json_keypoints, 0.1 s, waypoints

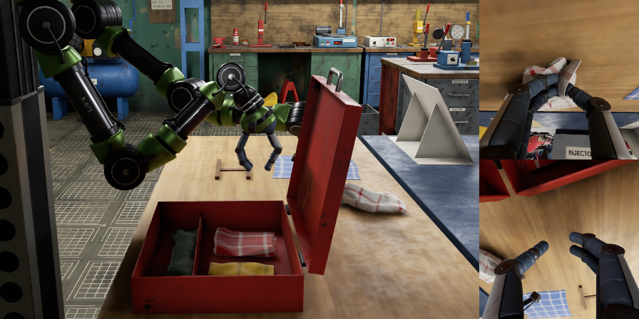R 564 -126 141, 0 0 -100, -99 16 0, 32, tips 0 -25 146, 12 24 146, -12 24 147. L 791 29 36, 41 -8 -91, 19 98 0, 0, tips 0 9 146, 12 -9 147, -12 -6 147. Base. Camera 519 -1531 545, 0 96 -27, 100 0 0
{"right": {"points": [563.5, -125.8, 261.5, 589.4, -129.6, 141.6, 538.5, -121.4, 141.4], "thumb": [0.0, -25.1, 145.6], "index": [11.5, 23.6, 146.2], "middle": [-11.5, 23.5, 146.5]}, "left": {"points": [741.4, 38.3, 144.7, 792.7, 38.3, 35.8, 789.0, 18.7, 35.9], "thumb": [0.0, 9.2, 145.8], "index": [11.5, -8.6, 147.0], "middle": [-11.5, -6.2, 146.9]}, "base": [0.0, 0.0, 0.000]}

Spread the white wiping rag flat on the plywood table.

{"right": {"points": [563.8, -125.6, 261.5, 589.3, -129.4, 141.5, 538.5, -121.6, 141.5], "thumb": [0.0, -24.7, 145.0], "index": [11.5, 23.6, 146.3], "middle": [-11.5, 23.9, 146.6]}, "left": {"points": [741.6, 37.2, 144.5, 792.7, 37.5, 35.5, 789.0, 17.8, 35.5], "thumb": [0.0, -5.2, 140.9], "index": [11.5, 4.1, 142.8], "middle": [-11.5, 6.7, 143.2]}, "base": [-0.2, 0.2, 0.000]}
